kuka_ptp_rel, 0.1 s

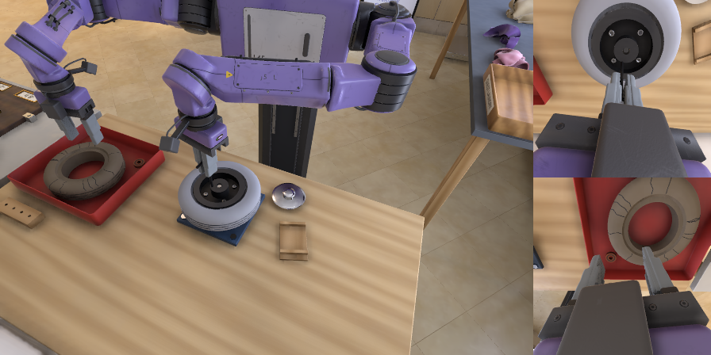R joints 124 87 60 112 -49 -114 62, 430 -420 171, 0 0 -100, 0 -100 0, 56. L joints 93 1 93 78 -51 -114 -90, 467 -95 174, 0 0 -100, 40 92 0, 8. Torso joints 713. Base. Camera 888 120 637, -67 -13 -73, -21 98 2

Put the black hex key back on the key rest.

R: PTP_REL {A1 0.04, A2 0.03, A3 0.02, A4 0.03, A5 0.05, A6 -0.08, A7 0.05}
L: PTP_REL {A1 2.31, A2 1.48, A3 -2.20, A4 2.04, A5 1.03, A6 2.10, A7 10.28}
L: GRIP(0.0)
